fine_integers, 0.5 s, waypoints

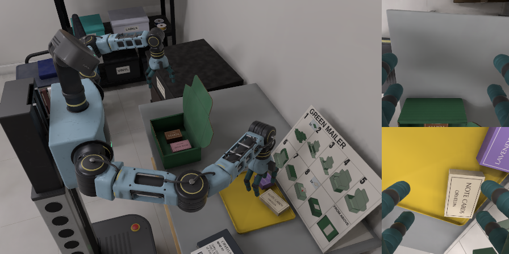R 603 -246 877, 5 -14 -99, 90 44 -2, 69, tips 19 -43 131, 19 43 131, -19 42 131, -19 -43 131. L 390 407 936, 3 1 -100, 100 6 3, 95, tips 18 56 131, 19 -56 131, -19 -56 131, -19 56 131. Base. Camera 173 -907 1815, 20 72 -66, 96 -28 -2
60308,-24636,87693,16009,25638,-1426,6938,1850,-4254,13057,1857,4304,13076,-1857,4226,13071,-1857,-4286,13086,39037,40737,93603,21475,22766,452,9529,1835,5573,13077,1857,-5576,13142,-1857,-5573,13117,-1857,5577,13140,0,0,0

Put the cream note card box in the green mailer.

64726,-27455,85206,17151,24550,-1433,6983,1851,-4272,13057,1857,4336,13075,-1857,4257,13070,-1857,-4346,13083,39032,40778,93580,21476,22766,427,9556,1837,5586,13075,1857,-5628,13128,-1857,-5628,13102,-1857,5580,13126,-11,13,0
